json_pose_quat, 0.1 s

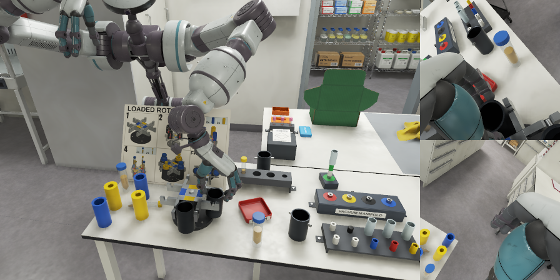R 600 23 518, 0 0 -100, 100 0 0, 119, tips 21 -14 152, 30 130 154, 6 130 155. L 760 446 110, -1 -15 -99, -3 -99 15, 53, tips 21 -22 152, 31 -97 155, 6 -96 154. Base. Camera 1454 551 698, -86 -14 -50, -15 99 -3
{"right": {"position": [0.600, 0.023, 0.518], "rotation": [0.000, -0.707, -0.707, 0.001], "gripper": 0.119, "thumb": [0.021, -0.014, 0.152], "index": [0.030, 0.130, 0.154], "middle": [0.006, 0.130, 0.155]}, "left": {"position": [0.760, 0.446, 0.110], "rotation": [0.074, 0.997, -0.014, -0.006], "gripper": 0.053, "thumb": [0.021, -0.022, 0.152], "index": [0.031, -0.097, 0.155], "middle": [0.006, -0.096, 0.154]}, "base": [0.000, 0.000, 0.000]}

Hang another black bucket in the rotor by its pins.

{"right": {"position": [0.601, 0.023, 0.518]}, "left": {"position": [0.760, 0.446, 0.106], "rotation": [0.069, 0.997, -0.014, -0.008], "gripper": 0.061, "thumb": [0.022, -0.017, 0.154], "index": [0.030, -0.098, 0.155], "middle": [0.006, -0.097, 0.154]}}
